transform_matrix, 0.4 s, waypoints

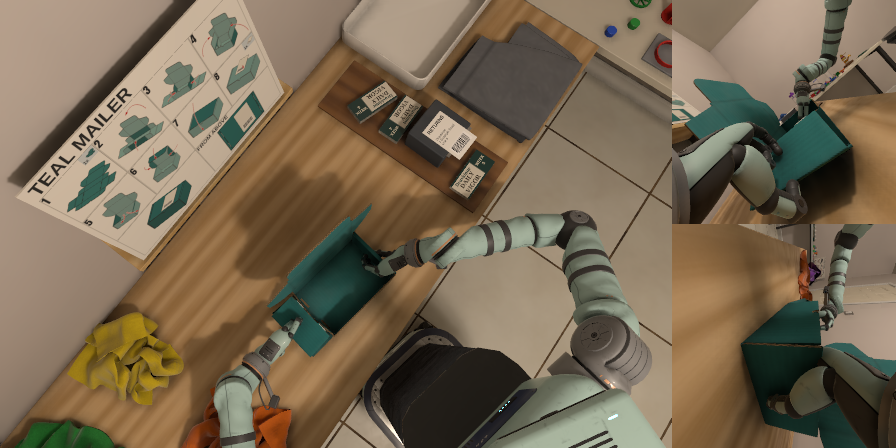R 498 -84 31, 64 9 -76, -2 99 10, 10, tips 13 28 105, 18 51 105, 4 50 105. L 488 167 50, 4 -55 -83, -24 80 -54, 23, tips 13 -14 90, 14 -63 91, 5 -36 60. Base. Camera 429 102 1197, 16 -15 -98, -66 -75 0
right matrix: -0.767 -0.023 0.641 0.498 0.049 0.994 0.094 -0.084 -0.639 0.103 -0.762 0.031; gripper: 0.010; thumb: 0.013 0.028 0.105; index: 0.018 0.051 0.105; middle: 0.004 0.050 0.105
left matrix: -0.969 -0.243 0.035 0.488 -0.222 0.804 -0.551 0.167 0.106 -0.542 -0.834 0.050; gripper: 0.023; thumb: 0.013 -0.014 0.090; index: 0.014 -0.063 0.091; middle: 0.005 -0.036 0.060
base: 0.000 0.000 0.000

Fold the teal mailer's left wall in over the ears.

right matrix: -0.749 -0.023 0.663 0.500 0.057 0.994 0.098 -0.085 -0.661 0.111 -0.742 0.023; gripper: 0.007; thumb: 0.014 0.031 0.104; middle: 0.004 0.050 0.104
left matrix: -0.937 -0.346 0.039 0.493 -0.293 0.725 -0.623 0.135 0.188 -0.595 -0.782 0.071; gripper: 0.026; thumb: 0.013 -0.013 0.090; index: 0.013 -0.068 0.091; middle: 0.005 -0.036 0.056
